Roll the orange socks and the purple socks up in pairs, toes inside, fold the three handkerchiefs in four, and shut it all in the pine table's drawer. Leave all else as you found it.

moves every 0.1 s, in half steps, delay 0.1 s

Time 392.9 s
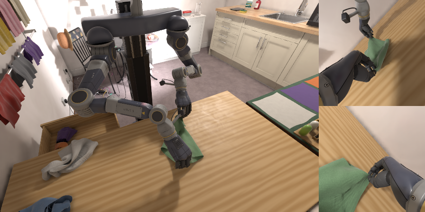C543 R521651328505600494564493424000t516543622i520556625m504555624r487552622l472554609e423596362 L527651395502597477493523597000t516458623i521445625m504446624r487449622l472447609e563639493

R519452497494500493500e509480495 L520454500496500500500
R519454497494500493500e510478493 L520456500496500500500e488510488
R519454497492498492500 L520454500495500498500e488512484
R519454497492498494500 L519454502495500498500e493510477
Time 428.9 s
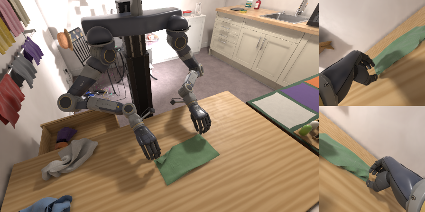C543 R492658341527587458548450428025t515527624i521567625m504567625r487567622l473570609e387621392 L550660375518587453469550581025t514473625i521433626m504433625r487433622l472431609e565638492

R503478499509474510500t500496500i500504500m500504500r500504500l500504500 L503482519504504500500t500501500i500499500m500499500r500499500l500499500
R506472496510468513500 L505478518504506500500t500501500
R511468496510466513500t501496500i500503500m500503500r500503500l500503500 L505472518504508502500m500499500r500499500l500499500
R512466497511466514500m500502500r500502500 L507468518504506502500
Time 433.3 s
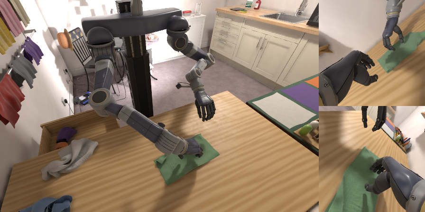C543 R529661340503600502588497547048t515515624i522578625m504578625r487579622l472581609e442598364 L554646384510591459477542588029t515475625i521431626m504431625r487430622l472428609e582622497

R497522501
R497512501
hold
hold
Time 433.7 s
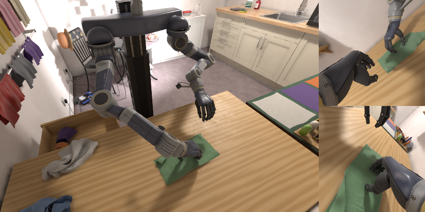C543 R529664340503600501588497547048t515515624i522578625m504578625r487579622l472581609e442600365 L554645384510591459477542588029t515475625i521431626m504431625r487430622l472428609e582622497

hold
Rt501500500
hold
Rt501500501
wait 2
Rt500503500i499499500m500499500r500494500l500494500
Rt501508499i499496500m500497500l500493500
Rt500502499i500499500m500499500l500495500
Rt500506499i500497500m500498500r500497500l500497500
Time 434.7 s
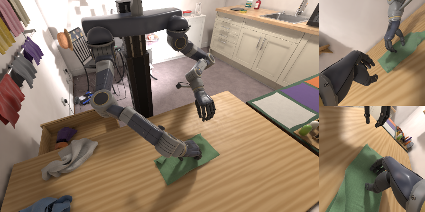C543 R529664340503600501588497547041t515520624i521576625m504577625r487574622l472575609e442600364 L554646384510591459477542588029t515475625i521431626m504431625r487430622l472428609e582622497

Rt500501500i500499500r500497500l500498500
Rt500505500i500497500m500498500
Rt500499500i500499500m500498500r500502500l500502500
Rl500503500
Rt500501500r500498500l500498500
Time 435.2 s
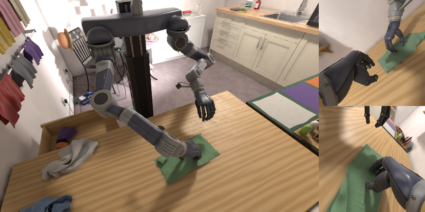C543 R529664340503600501588497547036t515522624i521573625m504575625r487571622l472573609e442600365 L554646384510591459477542588029t515475625i521431626m504431625r487430622l472428609e582622497

Rt500506500i500497500m500499500l500496500
Rt500500501i500500501r500496500
Rt500504500i500497500m500498500r500497500l500497500
Rt500499500m500497500r500502500l500501500
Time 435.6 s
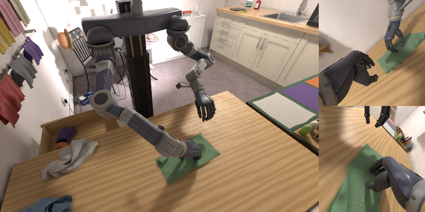C543 R529664340503600501588497547034t515524624i521572626m504573625r487569622l472571609e442600365 L554645384510591459477542588029t515475625i521431626m504431625r487430622l472428609e582622497

Rr500502500l500502500
Rt500501500m500500499r500497500l500497500
Rt500506499i500497500m500500499l500496500
Rt500501500i501500500m500500501
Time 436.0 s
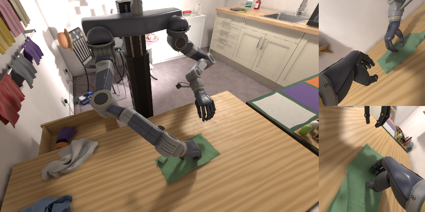C543 R529664340503600501588497547031t515525624i521570625m504571625r487568622l472570609e442600365 L554646384510591459477542588029t515475625i521431626m504431625r487430622l472428609e582622497

Rt500504499i500498499m500498500l500498500
Rt500499500i500499500m500498500r500502500l500502500
Rt500501500m500500499r500499500l500499500
Rt500504499i500498500m500499500
Rt501509498i500495499m500498500
Rt500498501i500501500m500501501
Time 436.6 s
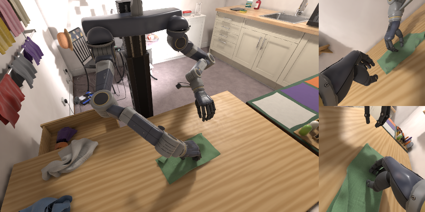C543 R529665340503600501588497547025t515528624i521567625m504570625r487565622l472568609e442600365 L554646384510591459477542588029t515475625i521431626m504431625r487430622l472428609e582622497

Rt500500501i500499500m500501500r500499500l500499500
Rt499495502i500501501m500498501r500501500l500501500
Rt500501500m500499500r500499500l500498500
Rt500506499i500497500m500497500r500498500
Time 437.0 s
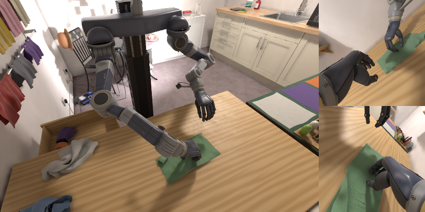C543 R529664340503600501588497547022t515530624i521566625m504568625r487565622l472567609e442600365 L554646384510591459477542588029t515475625i521431626m504431625r487430622l472428609e582622497

Rt500498500i500499500m500498500r500501500l500501500
Rt500499500i500499500m500499500r500497500l501498500
Rt500503499i500498499m500499499r500497500l501497500
Rt500499500i500499500m500499500
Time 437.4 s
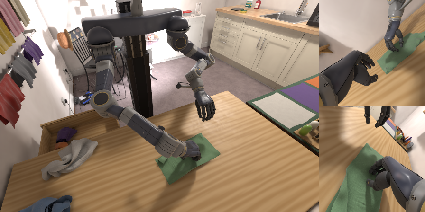C543 R529665340503600501588497547020t515531624i521564625m504567625r487563622l472565609e442600365 L554646384510591459477542588029t515475625i521431626m504431625r487430622l472428609e582622497

Rt500503500i500498500m500498500r500498500l500498500
Rt500506499i500497500m500498500
Rt501509498i500495499m500497499r500499500l500499500
Rt500498501i500500501m500499500
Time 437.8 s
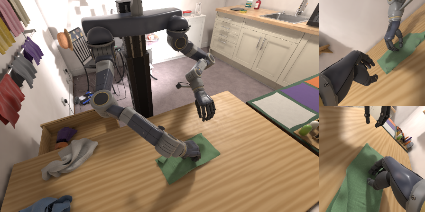C543 R529665340503600501588497547012t515536623i521561625m504564625r487560622l473562609e442600365 L554646384510591459477542588029t515475625i521431626m504431625r487430622l472428609e582622497

Ri500502501m500498501r500503500l500503500
Rt499495501i500501500m500501500r500498500l500498500
Rt500504499i500497499m500499500r500497500l500497500
Rt499500500i500499500
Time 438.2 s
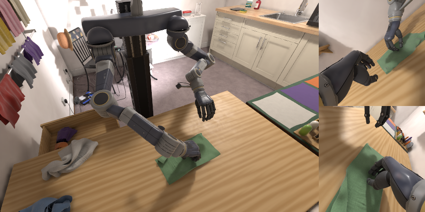C543 R529665340503600501588497547014t515533624i521561625m504563625r487560622l473562610e442600365 L554646384510591459477542588029t515475625i521431626m504431625r487430622l472428609e582622497

Rt500504500i500497500m500498500r500497500l500497500
Rt501506498i500496499m500497499
Rt501509497i500494498m500497499
Rt501508497m500497499r500499500l500499500
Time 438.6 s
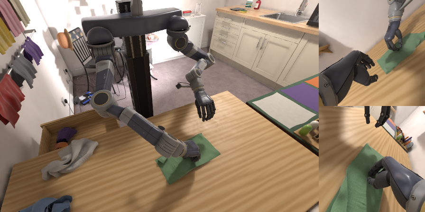C543 R529665340503600501588497547005t516539623i521557625m504561625r487556622l473558609e442600365 L554646384510591459477542588029t515475625i521431626m504431625r487430622l472428609e582622497

Rt500504499
Rt499493503i500503502m500499501r500502500l500502500
Ri500503501m500502501
Rt500499500i500499500m500500501
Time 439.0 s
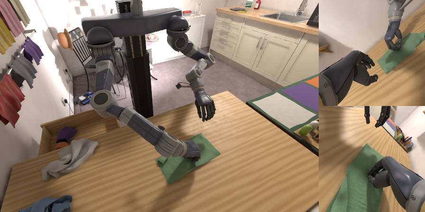C543 R529665340503600501588497547002t515540623i521557625m504559625r487557622l472559609e442600365 L554646384510591459477542588029t515475625i521431626m504431625r487430622l472428609e582622497

Rt500499500i499500500m500501500r500497500l500497500
Rt500504499i500498500m500499500r500496500l500496500
Rt500497501i500502500m500501500
Rt500501500i500499500m500499500
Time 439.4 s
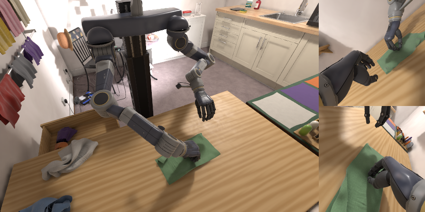C543 R529665340503600501588497547003t515540623i521556625m504559625r487555622l472557610e442600365 L554646384510591459477542588029t515475625i521431626m504431625r487430622l472428609e582622497

Rt501505498i500497499m500497499r500502500l500502500
Rt501509497i500495499
hold
Rt500504499
Rt499493502i500502500m500502501
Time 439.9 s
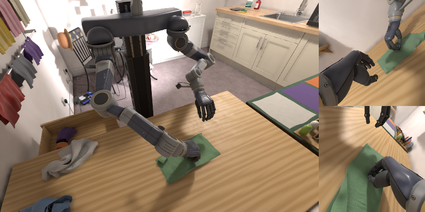C543 R529665340503600501588497547000t516544622i521554625m504557624r487556622l472558610e442600365 L554646384510591459477542588029t515475625i521431626m504431625r487430622l472428609e582622497

Rt500496502i499500500m500501501
Rt500495502i500501501m500499501
Rt500500501i500500501m500501500
Rt500506498i500497499m500498499
Rt500503500i500495500m500495500r500494500l500494500
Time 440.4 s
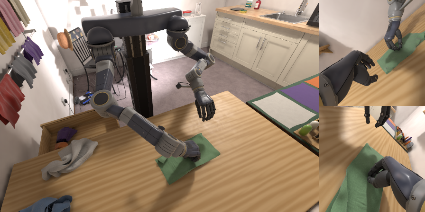C543 R529665340503600501588497547003t515539624i521556625m504557625r487556622l472558610e442600365 L554646384510591459477542588029t515475625i521431626m504431625r487430622l472428609e582622497

Rt500502501m500496501
Ri500496500m500496500r500494500l500494500
Rt500504501i500494499m500495500r500495499l501495499
Rt500505500m500495500
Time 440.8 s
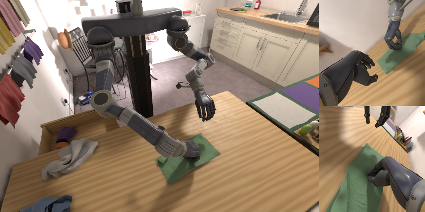C543 R529665340503600501588497547000t515541625i521552626m504553625r487551622l472552610e442600365 L554646384510591459477542588029t515475625i521431626m504431625r487430622l472428609e582622497

Rt500506499m500495500
Rm500499499
Rt501512496i499492497m500497498
Rt501516495i499489496m500496498
hold
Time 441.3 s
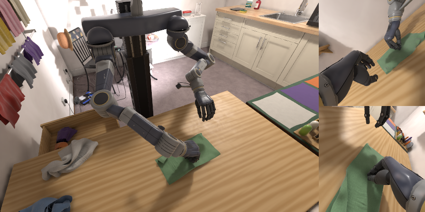C543 R529664340503600501588497547000t515543625i522552626m504550625r487547621l473549609e442600365 L554646384510591459477542588029t515475625i521431626m504431625r487430622l472428609e582622497

hold
Rt502515495m501495498
hold
R499496502t502513496i498492497m501497499r500501500l500501501
R503492503t501505498i499499499m500502499r500505501l499505501
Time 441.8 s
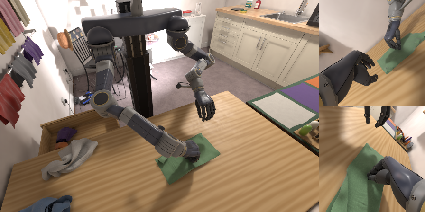C543 R529664340503600501588497547000t514544625i523550626m504548626r487547621l473549609e442600365 L554646384510591459477542588029t515475625i521431626m504431625r487430622l472428609e582622497

R505488504t501498499i499502500m500506500r500507500l498507500
R504488506t501491499i500509500m500510500r500509500l500509500
R502492505t501496499i500506501m500504500r500504500l500505500
R499496502t500490500i499511500m500509500r500509500l502507500
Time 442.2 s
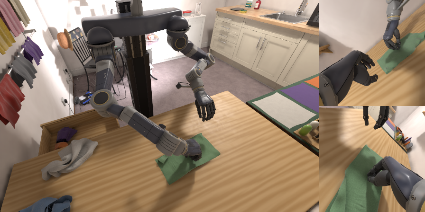C543 R530663341503600501588497547001t515539625i522554626m504556626r487555621l472557609e443600364 L554646384510591459477542588029t515475625i521431626m504431625r487430622l472428609e582622497

Rt500493500i499507499r500508500l500507500
Rl500507500
hold
Ri500501500
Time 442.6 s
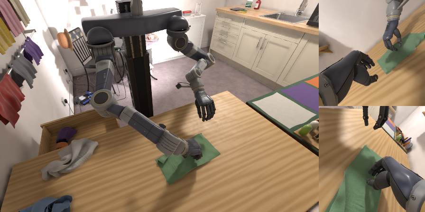C543 R530662341503600501588497547016t515531625i521562625m504563626r487563621l472565609e443599364 L554646384510591459477542588029t515475625i521431626m504431625r487430622l472428609e582622497

Rt500497500i500504500m500503500r500503500l500503500
hold
hold
hold
Rt500496500i500503500m500503500r500503500l500503500
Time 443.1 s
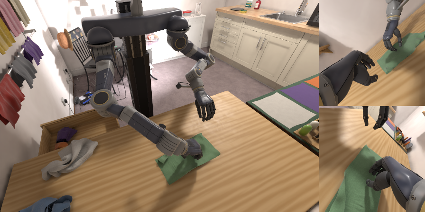C543 R530662341503600501588497547023t515528625i521566625m504566626r487567621l472568609e443599364 L554646384510591459477542588029t515475625i521431626m504431625r487430622l472428609e582622497

Rt500497500
hold
Rt500499500
Rt500497500i500503500m500503500r500503500l500503500
hold
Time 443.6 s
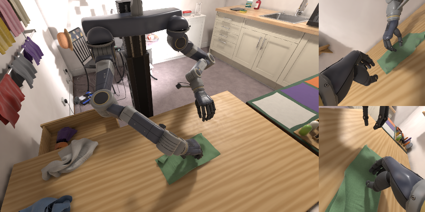C543 R530662341503600501588497547028t515525624i521569625m504569626r487569621l472571609e443599364 L554646384510591459477542588029t515475625i521431626m504431625r487430622l472428609e582622497

Rt500497500
hold
Rt500496500i500503500m500503500r501503500l500503500
hold
Rr500502500
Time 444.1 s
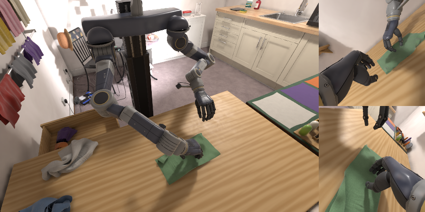C543 R530662341503600501588497547035t515522624i521572625m504572626r487573621l472574609e443599364 L554646384510591459477542588029t515475625i521431626m504431625r487430622l472428609e582622497

hold
hold
R499502502
R499506502
R497508501
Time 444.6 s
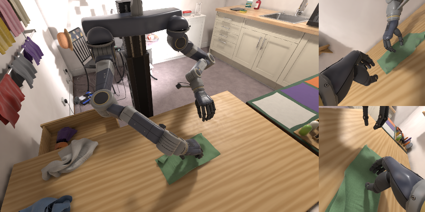C543 R530663341503600501588497547040t515519624i521574625m504574626r487575622l472576609e443599364 L554646384510591459477542588029t515475625i521431626m504431625r487430622l472428609e582622497

R497510501
R497510501
R499506502
hold
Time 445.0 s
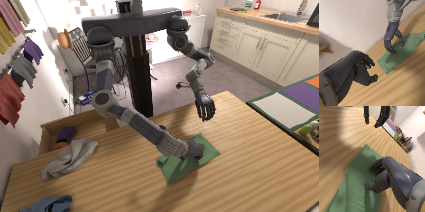C543 R530664341503600501588497547040t515519624i521574625m504574626r487575622l472576609e443600365 L554645384510591459477542588029t515475625i521431626m504431625r487430622l472428609e582621497

R497506503
hold
Rt501501500
Rt501503500i500499500m500499500r500494500l500494500
Rt501508499i500497500m500497499
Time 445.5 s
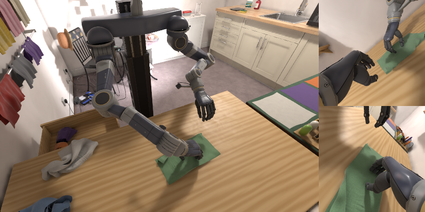C543 R530665341503600501588497547040t515519624i521574625m504574626r487574622l472576609e444600365 L554646384510591459477542588029t515475625i521431626m504431625r487430622l472428609e582622497

Rt501501500i500499500m500499500l500496500
Rt501505500i500498500m500498500r500498500l501498500
Rt500501500r500503500l501503500
Rt500503500i500498500r500498500l500498500
Rt500502500i500497500m500498500r500501500l500501500
Rt500503500i500499500r500496500l500496500
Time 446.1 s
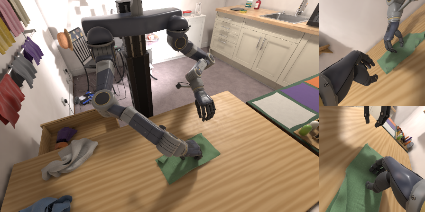C543 R530665341503600501588497547034t515522624i521571625m504571625r487569622l472571610e444600365 L554645384510591459477542588029t515475625i521431626m504431625r487430622l472428609e582622497

Rt500502500i500499500r500501500l500501500
Rt501504500i500499500m500499500r500496500l500496500
Rt500503500i500498500m500498500r500501500l500501500
Ri500499500m500499500r500496500l500496500
Rt501507499i500497499m500497499
Rt500501500i500499500m500499500r500498500l500498500
Rt501505500i500498500m500498500r500498500l500498500
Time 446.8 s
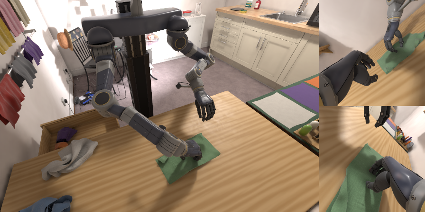C543 R530665341503600501588497547028t515524624i521568625m504568625r487565622l472567610e444600365 L554645384510591459477542588029t515475625i521431626m504431625r487430622l472428609e582622497

Rt500499500i500502500m500501500r500499500l500499500
Rt500505500i500499500m500499500r500498500l500498500
Rt501509498i500496499m500497499
Rt501511498i500495499
Rt501509498i500495499m500497499r500499500l500499500
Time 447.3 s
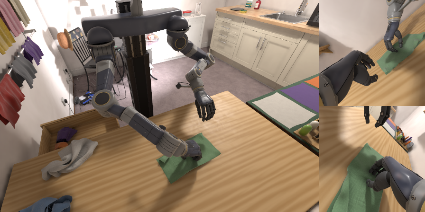C543 R530665341503600501588497547017t515532623i521564624m504565624r487563622l472564610e444601365 L554646384510591459477542588029t515475625i521431626m504431625r487430622l472428609e582622497

Rr500498500l500499500
Rm500498500l500498500
Rt500504499i500497500m500498500
Rm500498500r500499500
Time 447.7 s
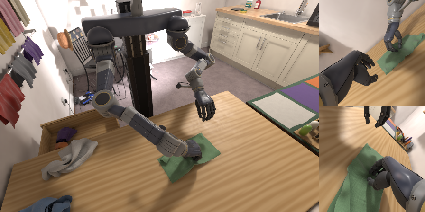C543 R530665341503600501588496547011t516537622i521562624m504563624r487561622l472563610e444601365 L554646384510591459477542588029t515475625i521431626m504431625r487430622l472428609e582622497

Rr500499500l500499500
Rt500500501r500498500l500498500
Rt500498501m500499501
Rt500497501i500500501m500500501
Rt499496502r500498500l500499500
R497502501l500498500
Rm500499500
Rm500498500r500498500l500498500
Ri500499500
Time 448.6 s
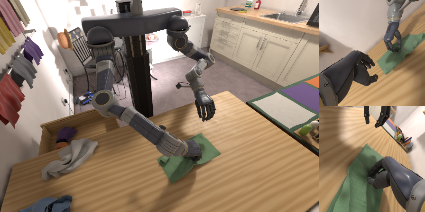C543 R530665341503600501588496547009t516537623i521561625m504561625r487557622l472559610e444601365 L554645384510591459477542588029t515475625i521431626m504431625r487430622l472428609e582622497

Rr500499500
Rt499496501i500501500m500501501r500503500l500503500
Rt499494501i500502500m500503501r500507500l500507500
Rm500503500r500507500
Rt499493501m500503500
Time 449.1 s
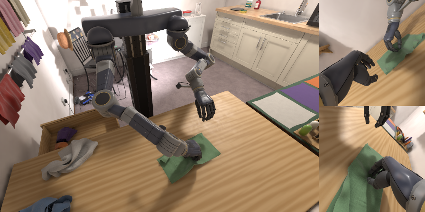C543 R530665341503600501588497547010t515536623i521562625m504561625r487560622l472562610e444601365 L554645384510591459477542588029t515475625i521431626m504431625r487430622l472428609e582622497

Ri500499500m500501500r500501500l501500500
Ri500499500m500499500r500499500
Rt500497501m500499500r500496500l500496500
Rt500503500i500498500r500495500l500495500
Rt501507498i500496498m500498499
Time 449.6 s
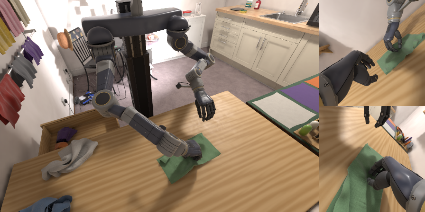C543 R531665341503600501588497547012t515534623i521561625m504562625r487562622l473563610e444601365 L554645384510591459477542588029t515475625i521431626m504431625r487430622l472428609e582622497

Rt501509498i500495498r500497500
Rm500497499
hold
Ri500499500r500499500l500499500
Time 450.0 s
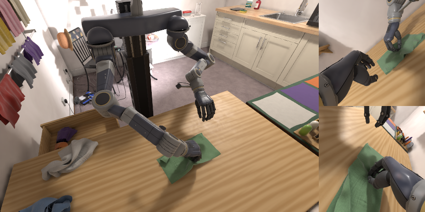C543 R530665341503600501588497547002t516542622i521557623m504560624r487557622l473559610e444601365 L554646384510591459477542588029t515475625i521431626m504431625r487430622l472428609e582622497

Rt500502499i500499500
Rm500499500r500499500
Ri500498500l500499500
hold
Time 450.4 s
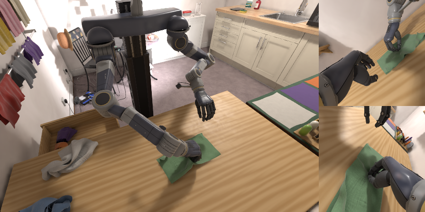C543 R530665341503600501588497547000t516544621i521556624m504559624r487556622l472558610e444601365 L554645384510591459477542588029t515475625i521431626m504431625r487430622l472428609e582622497

R497502501m500499500
Rr500499500
Rt500502500m500499500
hold
Rm500499500l500499500
Ri500498500m500498500r500499500
Rt500503499
hold
Ri500498499r500499500l500499500
Rm500499500
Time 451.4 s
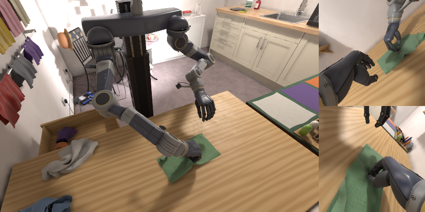C543 R530665341503600501588496547000t516544622i521554624m504557624r487554622l472556610e444601365 L554646384510591459477542588029t515475625i521431626m504431625r487430622l472428609e582622497

Rt500503499
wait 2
R497492501
R497482501
R497476501
R497474503e496482494
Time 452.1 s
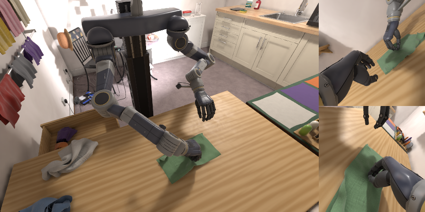C543 R530663341503600501588497547000t515544622i521555624m504556624r487553622l472556610e443600365 L554646384510591459477542588029t515475625i521431626m504431625r487430622l472428609e582622497

R497474501t500495503i500501501m500499501r500496500l500496500
R499474502t500497503i500499501m500497501r500495500l500494500
R499476502r500494500l500494500
R497478501t500502500i500497500m500496500r500501500l500498499
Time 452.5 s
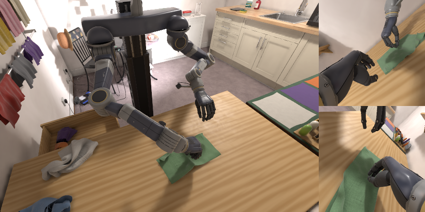C543 R530658341503600501588497547000t515541624i521555625m504554625r487550622l472551610e442597363 L554645384510591459477542588029t515475625i521431626m504431625r487430622l472428609e582621497

R497486501t500502500i500496500m500497500r500502500l501503499
R499494502
Rt500504499i500499500
Rt501510497i499497498m500498499
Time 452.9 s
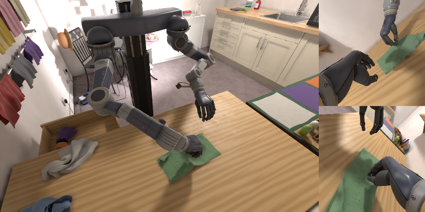C543 R530655341503600501588497547000t515541625i521553626m504551625r487551622l473553609e441596363 L554646384510591459477542588029t515475625i521431626m504431625r487430622l472428609e582621497

R496498500t501509497
R484500493500502500500t500505498i500498499m500499499
R469502482500504500500t500503499
R455504473500506500500
